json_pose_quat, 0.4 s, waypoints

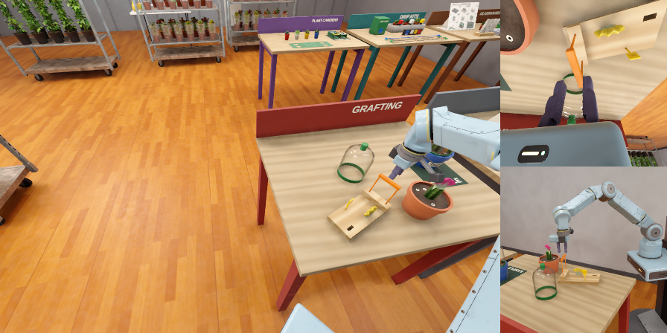R 645 156 182, 0 0 -100, -95 33 0, 27. Base. Camera 2 236 680, 54 44 -72, 63 -77 0
{"arm": {"position": [0.645, 0.156, 0.182], "rotation": [0.000, -0.581, 0.814, 0.000], "gripper": 0.027}, "base": [0.000, 0.000, 0.000]}

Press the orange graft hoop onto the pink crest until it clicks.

{"arm": {"position": [0.650, 0.157, 0.149], "rotation": [0.002, -0.581, 0.814, 0.000]}}
